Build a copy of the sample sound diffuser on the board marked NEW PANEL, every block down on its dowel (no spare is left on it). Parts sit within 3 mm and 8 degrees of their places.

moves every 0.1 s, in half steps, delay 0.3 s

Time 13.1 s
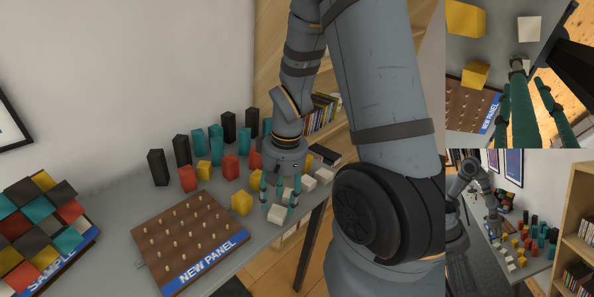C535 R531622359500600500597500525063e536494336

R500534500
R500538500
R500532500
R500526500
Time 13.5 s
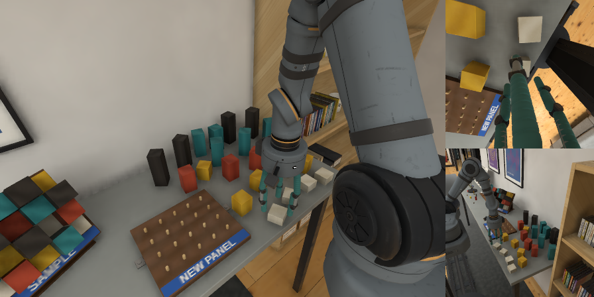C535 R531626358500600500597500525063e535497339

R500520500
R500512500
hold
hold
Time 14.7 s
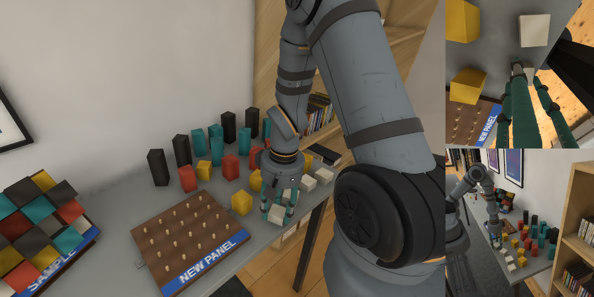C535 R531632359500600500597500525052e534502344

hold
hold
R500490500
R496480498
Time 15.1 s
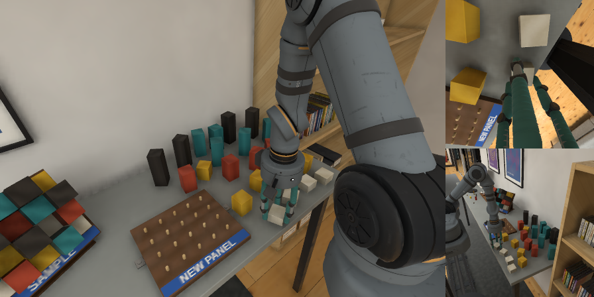C535 R531632359500600500597500525051e534502344

R483472491500502500500
R469466482500504500500
R446468472500508500500
R425472461500512500500
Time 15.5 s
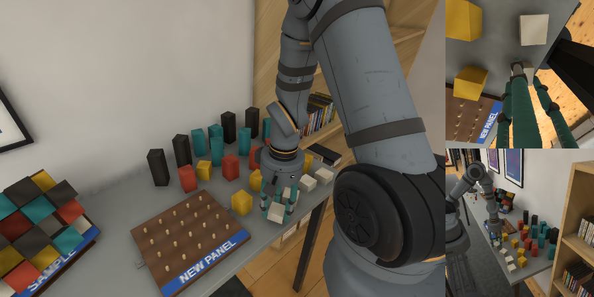C535 R530628358500600500597500524051e534499340

R411480452500514500500
R404486448500514502500
R402492449500516502500
R400494449498516502500
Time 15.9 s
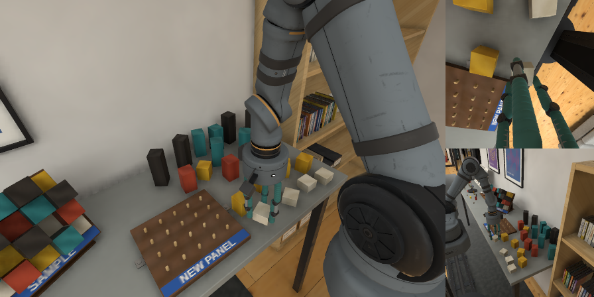C535 R515622350501600500599499516051e525495329

R400496447498516502500
R400496449500516502500
R400496449500516504500
R400496449498516504500
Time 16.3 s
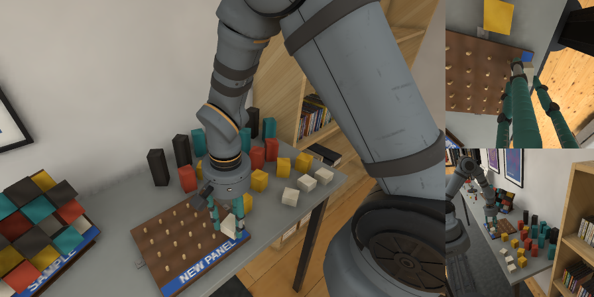C535 R493621339501600500600499504051e514496318

R404498450498514502500e461526463
R411498454500514502500
R427502463500512504500
R448510473500508504500
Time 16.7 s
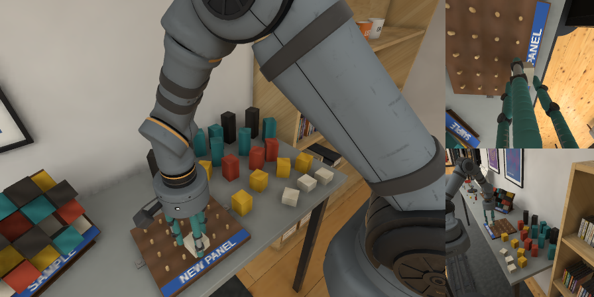C535 R472620328501600500600499493051e504501310

R469516486498506502500
R486516495
R494510500
hold
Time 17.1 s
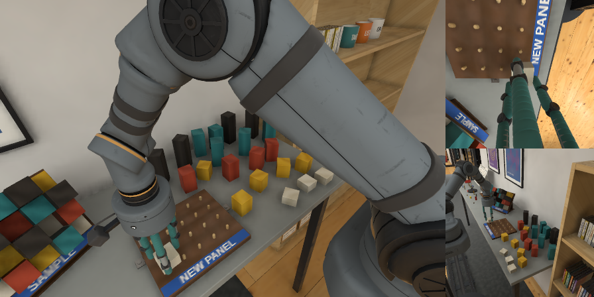C535 R460621322501600500599499486051e498506306

hold
hold
R502506498500504500500
R502512498500508500500
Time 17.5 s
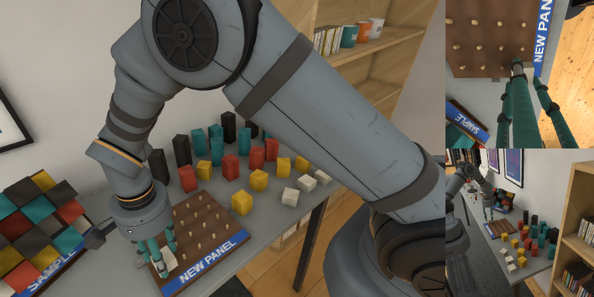C535 R459623322500600500599500486051e497507306

R502518500
R500520500
R500520500
R500518500
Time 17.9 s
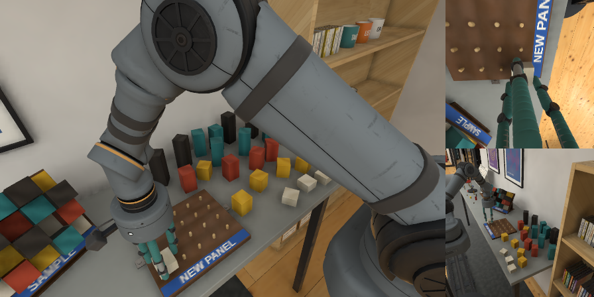C535 R459625322500600500598500482051e496508306

R500512500
hold
hold
R500502500500500500521
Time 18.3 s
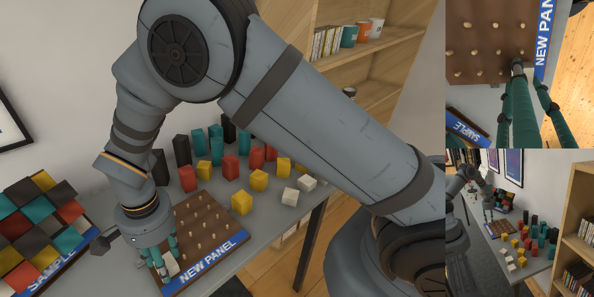C535 R459628322500600500598500482051e495510307

hold
hold
hold
hold
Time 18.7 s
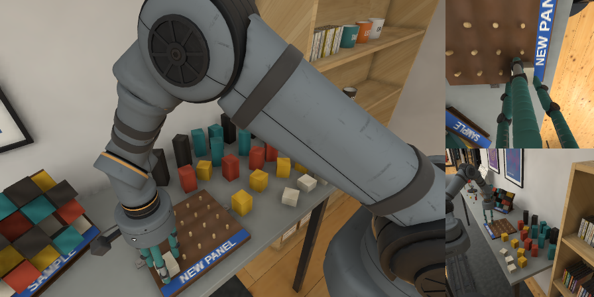C535 R459629322499600500598500482058e495510307

hold
R500500500
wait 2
R500490500
R500480500
R502468500
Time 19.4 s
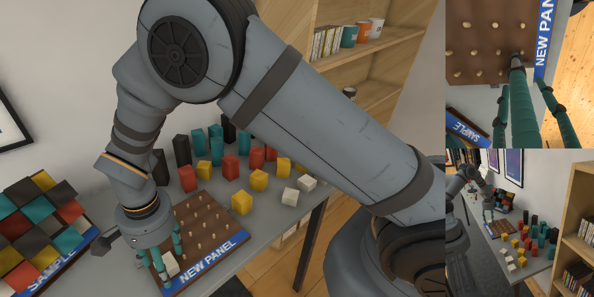C535 R459629322500600500598500482072e495510307

R506462504
R519464513
R536470522
R556476534
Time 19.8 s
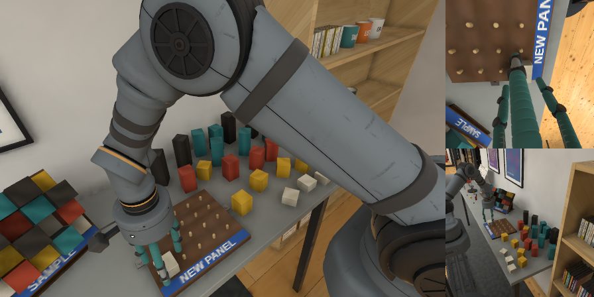C535 R460623322499600500598501482072e498506306

R573480545
R584488552
R588494554
R588500556
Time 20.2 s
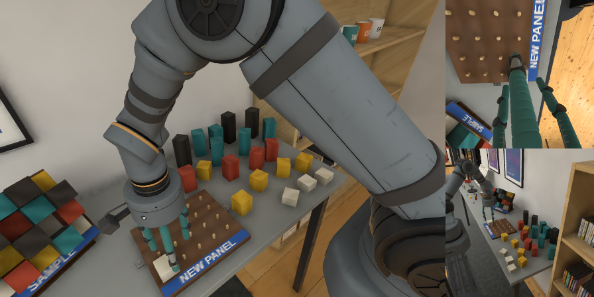C535 R469617328499600500598501482072e506499309

R588502556e544490533
R590504556
R590504554
R590504556
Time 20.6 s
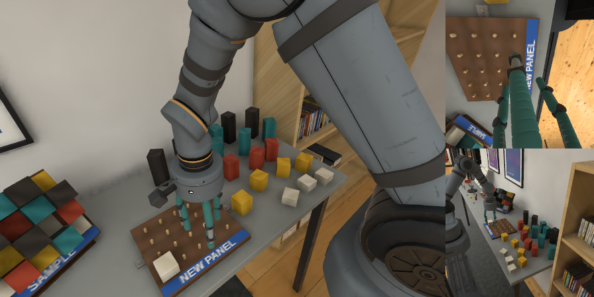C535 R489616339499600500598501482072e517495317

R590504558
R590504558
R590504556
R590504556
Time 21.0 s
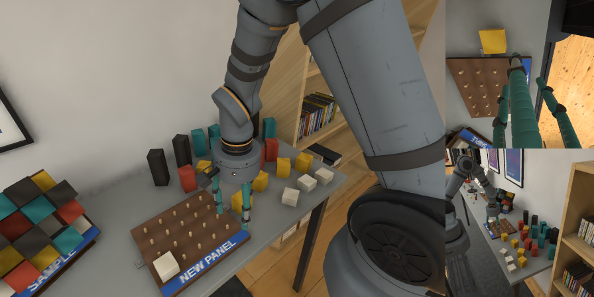C535 R508617351499600500598501482072e526493326

R588504556
R584506552
R580506549
R563508540e534514528
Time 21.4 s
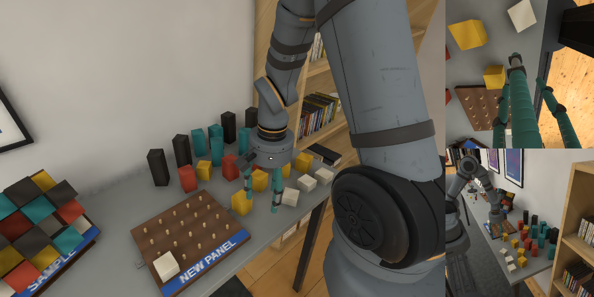C535 R528618363499600500598501482072e536493337

R546514529502502498500e524514524
R527516514e513512519
R511516507
R502510504
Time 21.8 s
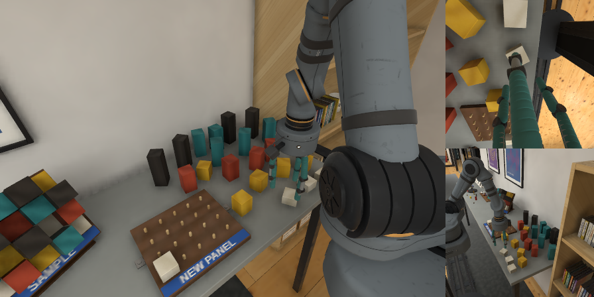C535 R544620372499600500598501482072e544495344

R500504500
hold
hold
R498516500
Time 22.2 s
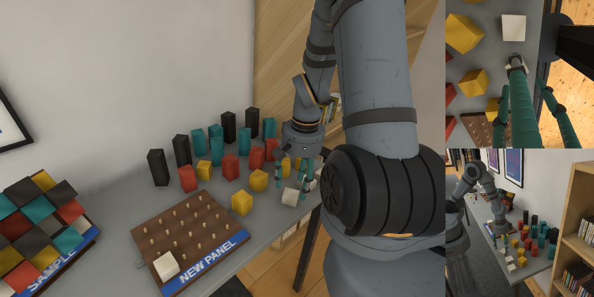C535 R546622374499600500598501481072e545497346

R498532500
R498536500
R500532500
R500526500
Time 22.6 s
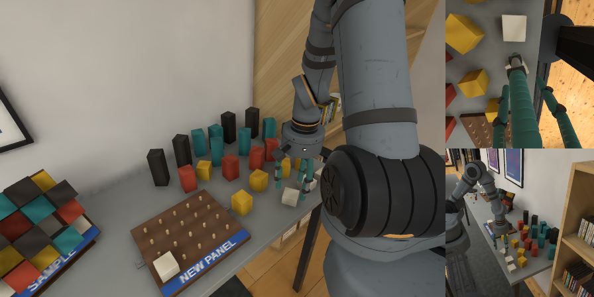C535 R546625374500600501598500481072e545499349

R500520500
R500512500
hold
hold
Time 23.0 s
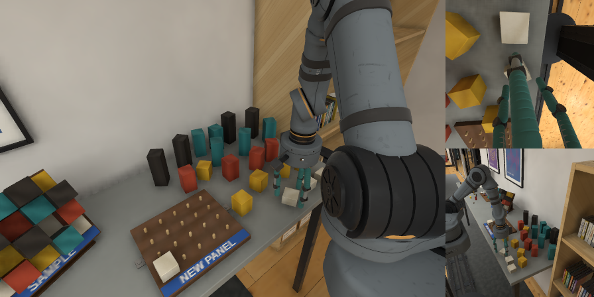C535 R546631374500600500598500482072e545503353

R500498500500500500460
hold
hold
hold
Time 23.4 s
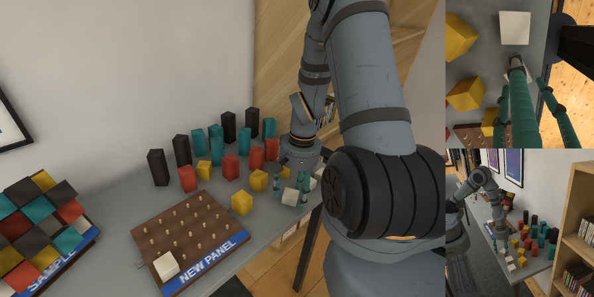C535 R546632374500600501598500481072e545503353

hold
hold
hold
hold
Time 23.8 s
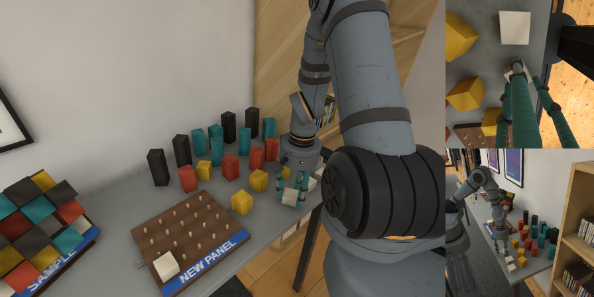C535 R546632374500600501598500481052e545503353

hold
hold
R498490500500498500500
R496476498
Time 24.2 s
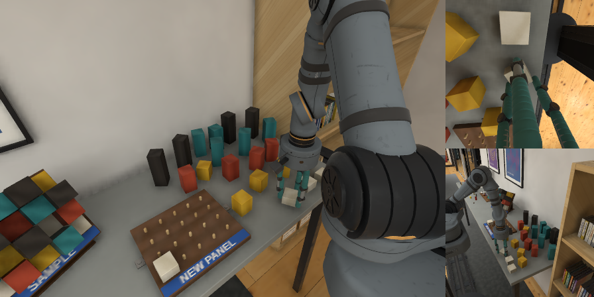C535 R546632374500600501598500481051e545503353

R487462491500492500500
R477452486500484500500
R464454478500476500500
R454460475498470500500
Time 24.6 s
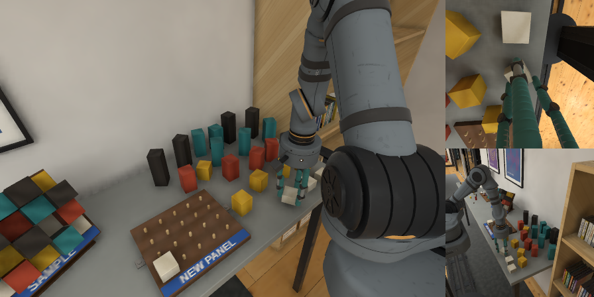C535 R545629374500600501599500483051e544500349

R448470471498466500500
R444476470498464500500
R442482468500464500500
R440484470500462500500
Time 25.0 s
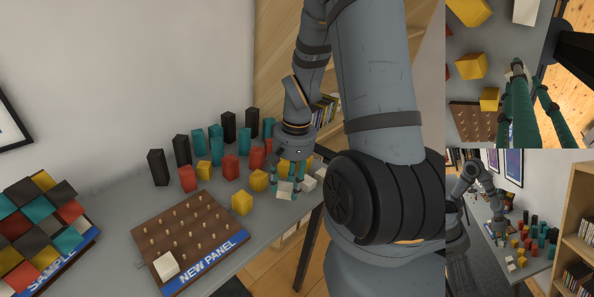C535 R537619369500600501600500502051e539493339

R440488468498462500500
R440490470498462502500
R440494468500462502500
R442496468500462502500
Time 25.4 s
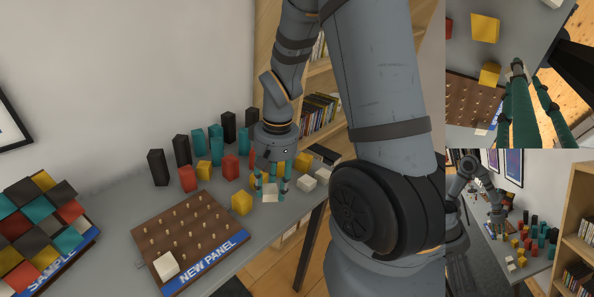C535 R524615362500600501595499530051e532491332

R444498468500462500500
R444504470498464500500e474512476
R450510475498468502500e477514486
R458514477500474502500
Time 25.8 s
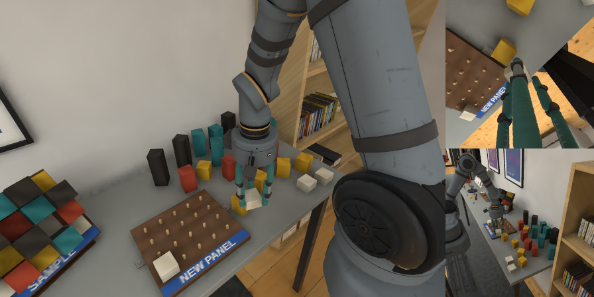C535 R511614356500600501583500556051e525491326

R467524484500480502500
R473532486500484502500
R483532491500488502500
R494524496
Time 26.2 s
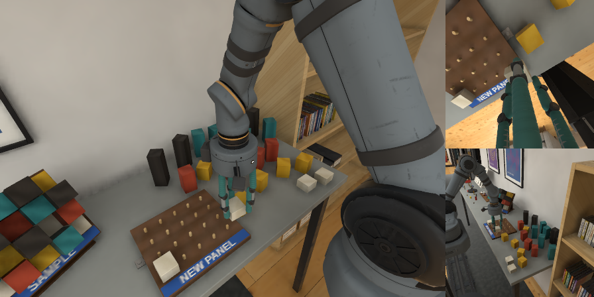C535 R501616350500600500568500574051e520495324

R500514498
hold
R500500500
hold
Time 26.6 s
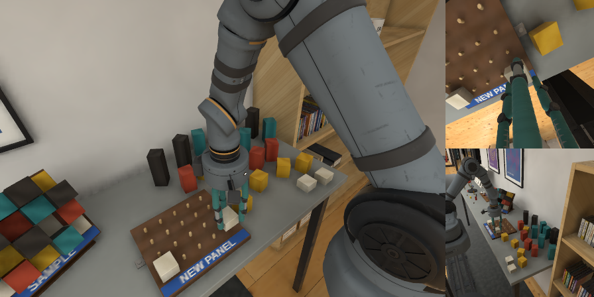C535 R498622349499600500562500578051e516498326

hold
R500506500
R500512500
R498518500
R500520500
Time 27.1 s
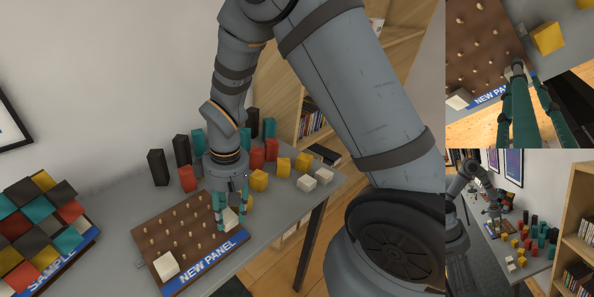C535 R498623349499600500563500578051e516498326

R500520500
R500516500
R500510500
hold
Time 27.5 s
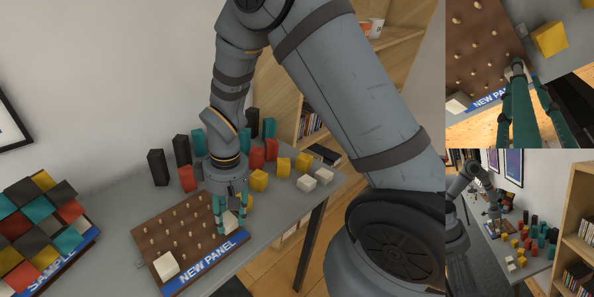C535 R498627349499600500563500578051e514501328

hold
R500502500500500500521
hold
hold
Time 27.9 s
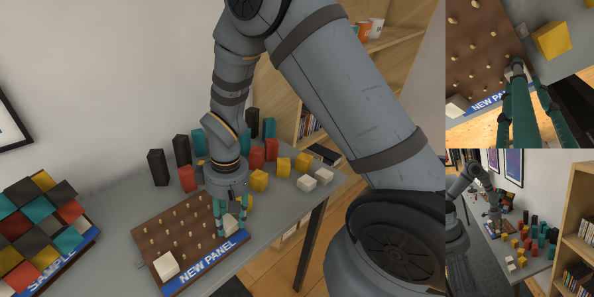C535 R498628349499600500563500578051e514502329

hold
hold
hold
hold
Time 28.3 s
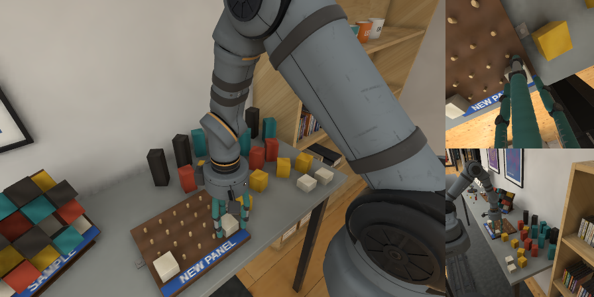C535 R498629349499600500563500578070e514502329

hold
R500490500
R500478500500500500491
R502466502500498500500
R508460505500496500500
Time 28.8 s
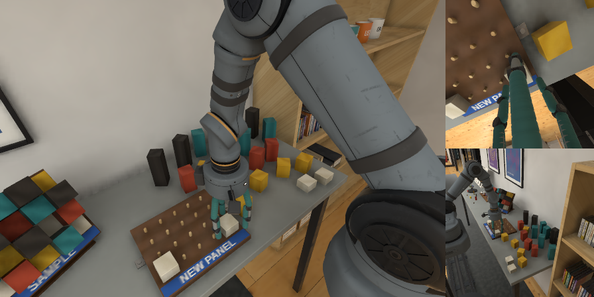C535 R497628349499600500563500578072e514501328

R523464514500490500500
R540470525500482498500
R557478538500474498500
R571486547500468498500
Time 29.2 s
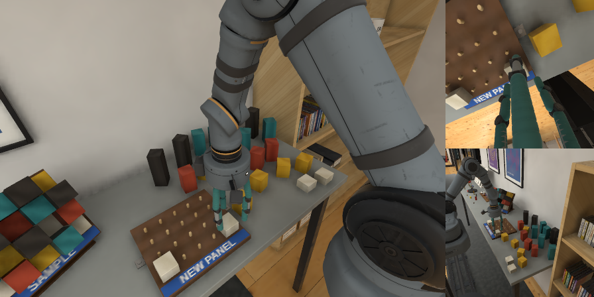C535 R500620350499600501559500581063e519496326

R580494553500464500500
R580498555500462500500
R580500553500462498500e539504539
R582502553500462496500
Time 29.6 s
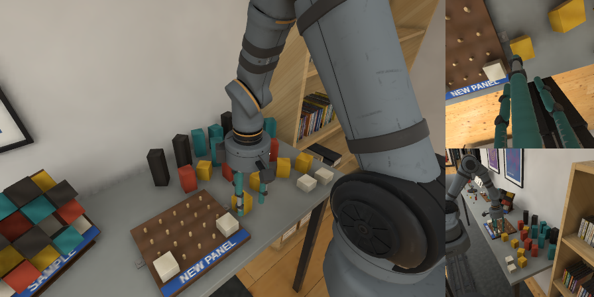C535 R515617360499600501539500592063e528492332

R582504553500462498500
R582506555500460498500
R582506555500462498500
R580504553500462498500
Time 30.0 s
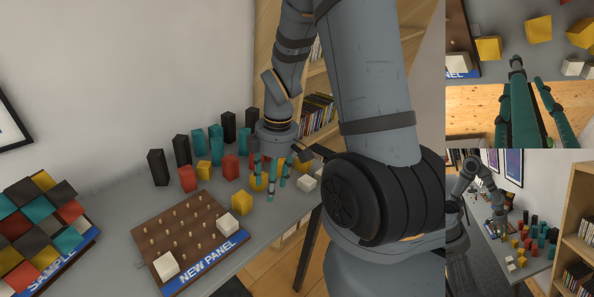C535 R532617371499600500511500599063e537492341

R578504551502464498500
R574506549502466498500
R561510540500470498500
R546514531500478498500
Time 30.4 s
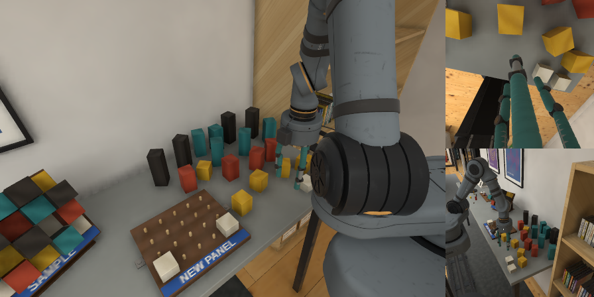C535 R550618382499600500483500599063e547494352

R527516518502488500500
R513516507502494500500
R504510502
hold
